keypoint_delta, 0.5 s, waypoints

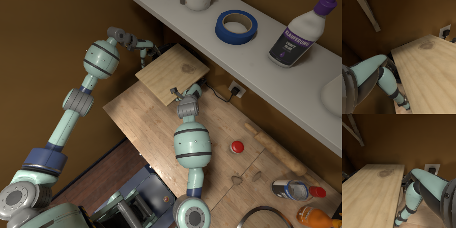R 52 654 397, -38 78 50, 80 0 60, 71, tips -3 -10 120, 13 108 122, 6 44 74, -10 40 66. L -112 650 574, 17 97 -19, -74 0 -67, 70, tips 13 11 123, 13 -103 124, 6 -44 75, -10 -40 66. Camera 848, -2 92 39, 100 2 0

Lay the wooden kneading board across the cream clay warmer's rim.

R497505491497492504484491505t520502503i521503498m500499501r500500500 L504500500505502515482503491t527492500i518513504m500501501r500500500
